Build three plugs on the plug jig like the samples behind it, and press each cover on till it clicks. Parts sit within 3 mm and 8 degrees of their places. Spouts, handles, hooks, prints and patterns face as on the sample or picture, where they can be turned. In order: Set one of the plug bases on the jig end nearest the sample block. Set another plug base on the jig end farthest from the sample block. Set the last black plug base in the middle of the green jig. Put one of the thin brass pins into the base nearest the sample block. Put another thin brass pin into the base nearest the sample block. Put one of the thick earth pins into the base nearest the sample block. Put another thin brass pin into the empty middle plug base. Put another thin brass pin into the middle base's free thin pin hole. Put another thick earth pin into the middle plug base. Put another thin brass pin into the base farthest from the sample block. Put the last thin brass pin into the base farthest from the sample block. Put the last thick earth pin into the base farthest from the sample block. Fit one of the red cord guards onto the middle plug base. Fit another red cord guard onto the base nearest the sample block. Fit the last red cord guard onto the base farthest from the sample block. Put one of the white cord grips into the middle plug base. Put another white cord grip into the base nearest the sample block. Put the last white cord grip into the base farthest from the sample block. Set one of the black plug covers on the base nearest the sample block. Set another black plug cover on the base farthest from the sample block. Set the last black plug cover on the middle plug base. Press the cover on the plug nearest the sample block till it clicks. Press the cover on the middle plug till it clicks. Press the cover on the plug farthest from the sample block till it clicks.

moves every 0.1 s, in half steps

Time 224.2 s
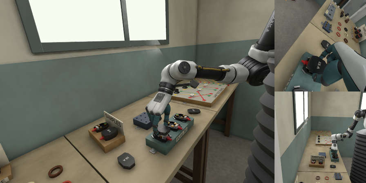C518 R518575363499600500428500431027t515518624i516575625m506545563r490542556l478542551e613529378

hold
R499498499499500499500
hold
hold
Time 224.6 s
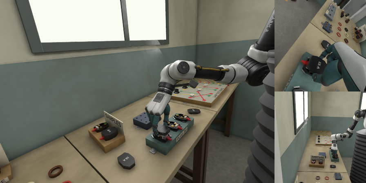C518 R518575363500600500428500431027t515518624i516575625m506545563r490542556l478542551e612529378

R500500497500504500500
R501504499500506500500
R501508499
R500510497
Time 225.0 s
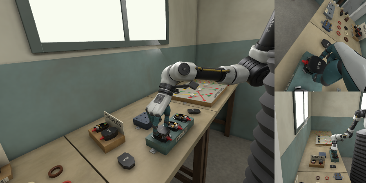C518 R518576364500600500426500433027t515518624i516575625m506545563r490542556l478542551e613529377

R500508497
R500506497t503522495r500501499
hold
hold
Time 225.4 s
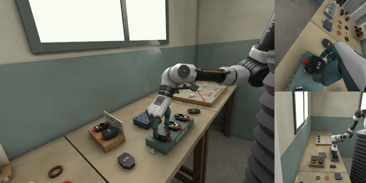C518 R518578363500600500426500433027t516518624i516575625m506545563r490543556l478542551e613529376

R499498499
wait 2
Rt501511498i501489498
R500500500t499500500i500499500
R500498500t500498500i500502500
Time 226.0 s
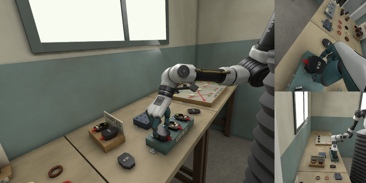C518 R518578364500600500426500433029t515516624i516576625m506545563r490543556l478542551e613529376

R499494499t500496500i500504500
R497478497t500493500i500507500m500499503r500499502l500499501
R492462494m500499506r500498506l501497503
R469458480t500497500m500500506r500499504l501498505
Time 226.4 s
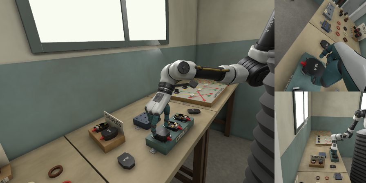C518 R517573363500600500426500433039t515510624i516583625m506544567r490541559l479539553e612529377

R442468464500502500500m500500506r500497504
R421488451i499500500m500500505r500498504l500500502
R416504448m500499504l500500502
R416518448
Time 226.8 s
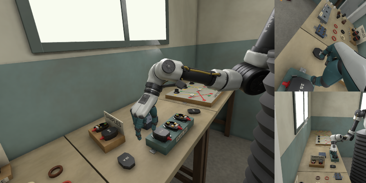C518 R501572354500600499425500433039t515510624i515583625m506544573r490539564l478539557e597532364

R418526451501502501500r500501502l500500502
R424534454m500500501
R431536458l501500502
R451534470r500500501
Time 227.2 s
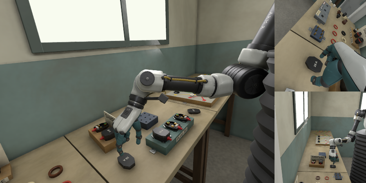C518 R486579345500600500425500434039t515510624i515583625m506543574r490540565l479539559e582530351

R469528480
R487516490
hold
hold
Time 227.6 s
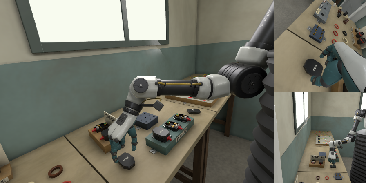C518 R483583343500600500425500434039t515510624i515583625m506543574r490540566l479539559e578528349

hold
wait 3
R504496499
hold
hold
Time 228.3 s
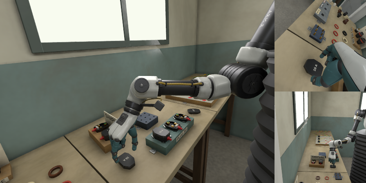C518 R484583343500600500425500434039t515510624i515583625m506543574r490540566l479539559e578528349

hold
R499506499500502500500
R499516499
R500524497500502500500
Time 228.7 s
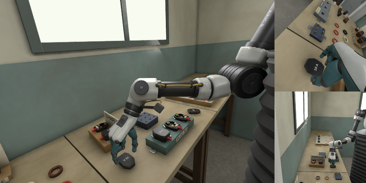C518 R483585344500600500424500435039t515510624i515583625m506543574r490540566l479539559e578528349

R501522499
R501518499
R501510499
R501504499
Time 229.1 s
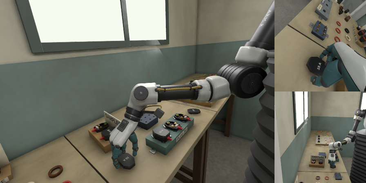C518 R483589344500600500424500435039t515510624i515583625m506543574r490540566l479539559e577528349

hold
hold
Rt499505500i500495500
hold
Rt500505500i500495500
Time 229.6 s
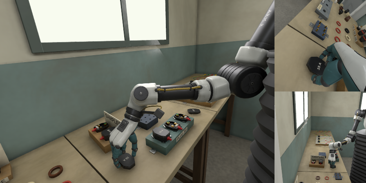C518 R483589344500600500424500435032t515514624i515579625m506543574r490540566l479539559e577528349

Rt500504500i500495500
Rt500503500i500495500
Rt500504500i500498500
Rt501506499i501493499m500500499r500501499
Rt502515498i502485498m500500497r500500497l500500498
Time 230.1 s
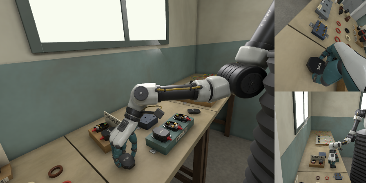C518 R483589344500600500424500435028t515517624i515576625m506543574r490540565l479539559e577528349

R501494499t502521496i503478495
R503480500m500500497r500500497l501500497
R506464506t501523495i502478494m500500497r500500497
R511444523i502478495m500500497r500500497l501501498
